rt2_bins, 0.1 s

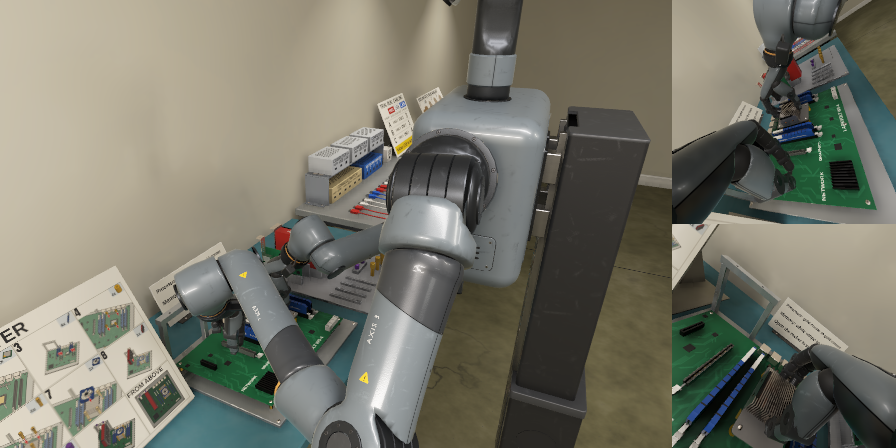R 474 -22 69, 0 1 -100, 100 -5 0, 50, tips 17 12 124, 26 79 124, 6 79 124, -13 42 57. L 432 171 117, 0 0 -100, -46 89 0, 0, tips 17 -36 124, 24 -56 125, 6 -44 75, -13 -40 67. Base. Camera -33 741 702, 37 -83 -43, -91 -41 0

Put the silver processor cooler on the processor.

0 128 128 126 128 128 128 161 128 128 128 128 128 128 128 128 128 128 128 128 128 128 128 128 128 128 255 128 128 128 128 128 128 128 128 128 128 128 128 128 128 128
